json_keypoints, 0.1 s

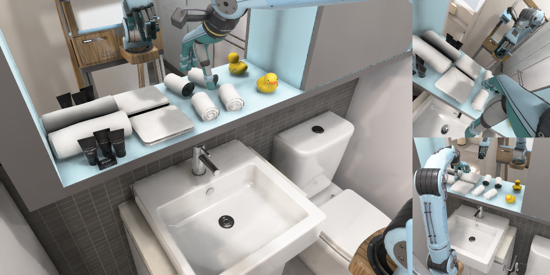R 727 124 1346, 0 0 -100, 100 0 0, 96, tips 15 -12 123, 21 106 124, 4 106 125, -13 107 122, -28 104 102. Camera 168 461 1673, 66 -43 -62, -55 -84 0
{"arm": {"points": [727.0, 124.1, 1466.1, 668.9, 124.0, 1346.2, 784.9, 124.0, 1346.0], "thumb": [14.9, -12.0, 123.1], "index": [21.1, 105.6, 124.2], "middle": [3.9, 106.3, 125.3], "ring": [-12.6, 106.7, 121.6], "little": [-28.2, 104.3, 102.2]}}

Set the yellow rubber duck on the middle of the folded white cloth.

{"arm": {"points": [733.6, 105.1, 1466.2, 678.1, 104.5, 1345.9, 790.4, 104.5, 1346.5], "thumb": [14.9, -5.0, 124.1], "index": [21.1, 98.6, 125.2], "middle": [3.9, 99.3, 125.3], "ring": [-12.6, 99.7, 121.6], "little": [-28.2, 99.3, 105.2]}}
